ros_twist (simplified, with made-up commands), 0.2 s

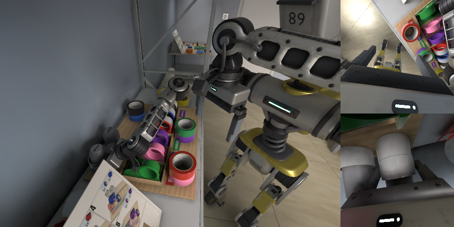R 706 -288 80, 64 -53 -56, 64 77 0, 92. L 402 -22 343, 0 0 -100, 0 -100 0, 110. Base. Camera 662 192 605, -41 -70 -59, -87 50 1

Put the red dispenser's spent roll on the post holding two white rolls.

right_twist: {linear: {x: -0.001, y: 0.003, z: 0.014}, angular: {x: 0.00, y: 0.00, z: 0.00}}
right_gripper: {position: 0.100}
left_twist: {linear: {x: 0.000, y: 0.000, z: 0.000}, angular: {x: 0.00, y: 0.00, z: 0.00}}
left_gripper: {position: 0.110}
cmd_vel: {linear: {x: 0.000, y: 0.000}, angular: {z: 0.00}}
